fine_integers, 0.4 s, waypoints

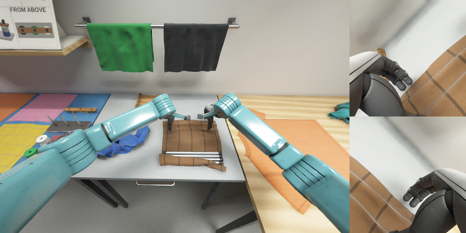R 637 -163 796, 1 0 -100, 100 -1 1, 55, tips 15 12 124, 21 82 125, 4 82 125. L 632 23 795, 0 0 -100, -100 1 0, 55, tips 15 -12 124, 21 -82 126, 4 -82 125. Base. Head 0 45. Camera 181 0 1290, 71 0 -71, 0 -100 0
63703,-16331,79619,22321,22024,25,5527,1501,1166,12431,2119,8203,12532,409,8184,12547,63215,2264,79520,-22057,22287,6,5521,1493,-1177,12425,2112,-8228,12551,433,-8167,12532,0,0,0,10,7846

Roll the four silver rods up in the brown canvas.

63824,-16316,79436,22302,21998,65,4412,1504,1962,12431,2119,7403,12532,409,7684,12546,63341,2253,79349,-22041,22278,-44,4586,1493,-1678,12427,2112,-7427,12551,433,-7667,12532,3,0,0,26,7840
